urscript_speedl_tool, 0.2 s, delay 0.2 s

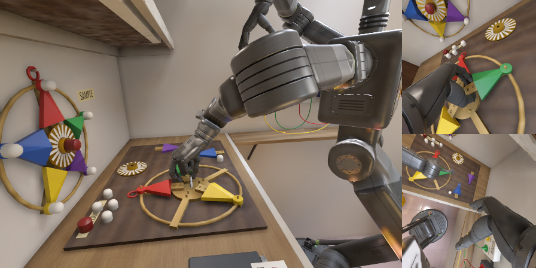R 215 -61 741, 40 91 -7, -89 40 23, 96, tips 15 -12 123, 21 106 124, 4 106 125, -13 107 122, -28 104 102. L -59 317 541, -1 100 2, 92 0 39, 28, tips 14 -25 124, 23 -68 125, 6 -68 125, -10 -43 56, -22 -41 51. Base. Camera 1211, -1 31 95, 100 4 0

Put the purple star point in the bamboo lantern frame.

speedl(in_tool([0.000, 0.000, 0.000, 0.00, 0.00, 0.00]), a=5) # right
rq_move(0) # right
set_thumb([0.000, 0.000, 0.000]) # right
set_index([0.000, 0.000, 0.000]) # right
set_middle([0.000, 0.000, 0.000]) # right
set_ring([0.000, 0.000, 0.000]) # right
set_little([0.000, 0.000, 0.000]) # right
speedl(in_tool([0.011, -0.003, -0.072, -0.01, 0.00, 0.04]), a=5) # left
rq_move(175) # left
set_thumb([0.005, -0.003, 0.000]) # left
set_index([0.000, -0.010, 0.000]) # left
set_middle([0.000, -0.005, 0.000]) # left
set_ring([0.002, 0.003, 0.019]) # left
set_little([-0.002, 0.005, 0.015]) # left
set_base([0.000, 0.000, 0.00])
